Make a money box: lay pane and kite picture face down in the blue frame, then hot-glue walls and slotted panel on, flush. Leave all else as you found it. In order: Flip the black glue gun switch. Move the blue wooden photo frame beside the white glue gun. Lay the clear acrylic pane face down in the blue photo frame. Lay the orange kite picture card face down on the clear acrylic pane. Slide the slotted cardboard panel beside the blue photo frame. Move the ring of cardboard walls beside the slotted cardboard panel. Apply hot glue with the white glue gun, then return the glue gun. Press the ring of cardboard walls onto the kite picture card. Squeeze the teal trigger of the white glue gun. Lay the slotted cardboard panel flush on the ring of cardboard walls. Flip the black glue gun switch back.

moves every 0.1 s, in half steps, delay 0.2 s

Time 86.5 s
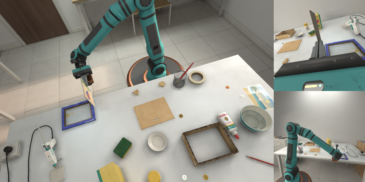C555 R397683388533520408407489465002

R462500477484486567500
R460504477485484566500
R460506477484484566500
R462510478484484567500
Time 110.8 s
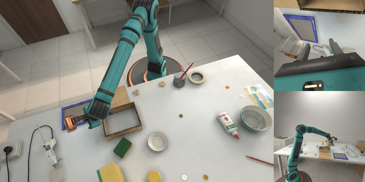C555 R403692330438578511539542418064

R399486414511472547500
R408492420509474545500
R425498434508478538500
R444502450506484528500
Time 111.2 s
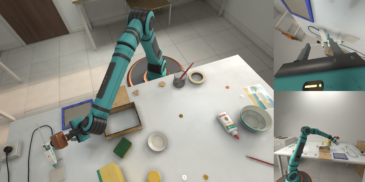C555 R384689314416555504536560428064

R469500473504490515500
hold
hold
hold
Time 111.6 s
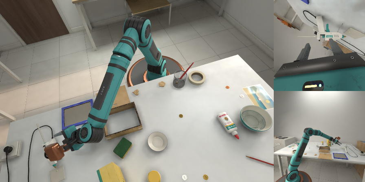C555 R376690307410544499533566433064

hold
hold
hold
hold
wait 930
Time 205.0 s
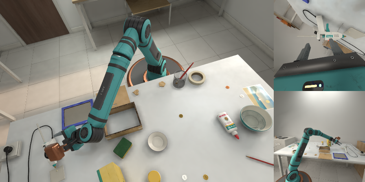C555 R376690307410544499533566433064

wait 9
R492508503499500502500
R483522503
R470542503
R462556501
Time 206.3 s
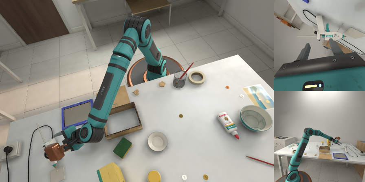C555 R375691307410544499533566432064

R453562501
R447560503
R444550502500498500500
R441540502
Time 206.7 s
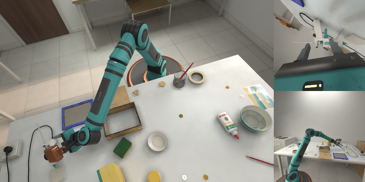C555 R367702307410543499533566432064

R441532502
R445526502
R457520501
R470510501
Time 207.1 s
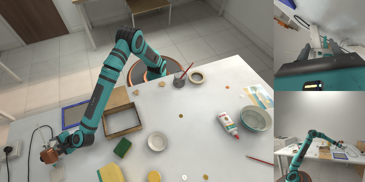C555 R356711307410544498534566433064

R487504500
hold
hold
R501494503500500500497
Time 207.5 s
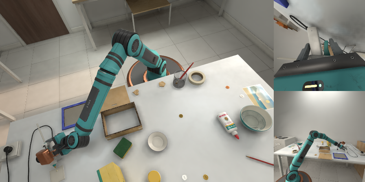C555 R351713307410544498534566433064

hold
R501496503500500500497
hold
R502496501499500502497
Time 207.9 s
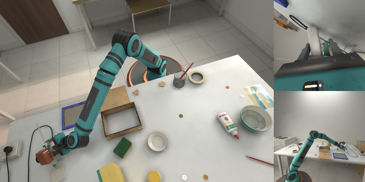C555 R350713307410544498534566433058

hold
R504496502500500500497
hold
R501496503500500500497
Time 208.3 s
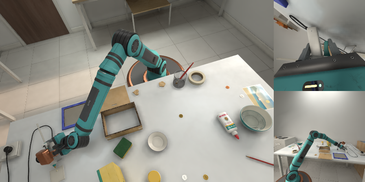C555 R350713307410543498533566433055

hold
R501496503500500500497
hold
hold
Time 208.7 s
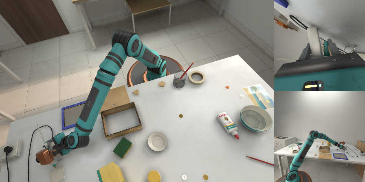C555 R351713307410544498534566433055

R502482501499500502497
R501466503
R502446510504498504500
R500438522513494506500
R498442544524486514500
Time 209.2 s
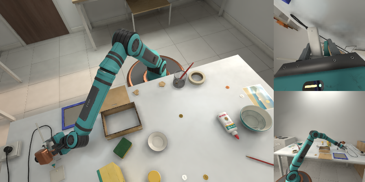C555 R351709307410543498533567434055

R496452565535478520500
R495462579544474524500
R496462584550474525500
R497462583551474525500
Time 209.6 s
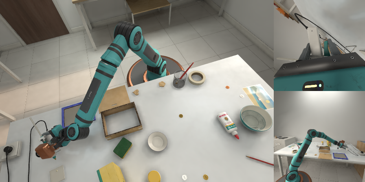C555 R350700318406533495531583454055

R496462583551474525500
R497462581551474525500
R498464578550476522500
R498468569544478520500
